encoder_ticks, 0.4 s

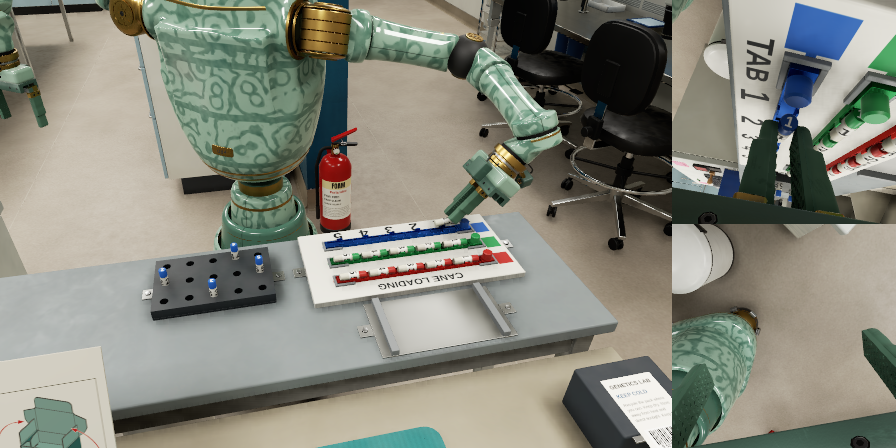R joints 14 124 -26 130 -91 64 -171, 319 -431 966, 0 0 -100, 0 -100 0, 110. L joints 117 126 -114 91 151 -98 -64, 229 575 902, 38 -53 -76, 82 58 0, 11. Torso joints 291. Base. Camera 1077 692 1457, -75 -32 -57, -39 92 0
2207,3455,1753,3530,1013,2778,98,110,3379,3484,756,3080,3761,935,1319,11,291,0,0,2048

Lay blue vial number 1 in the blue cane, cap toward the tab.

2208,3455,1752,3530,1013,2778,98,110,3395,3481,724,3067,3754,951,1297,0,291,0,0,2048
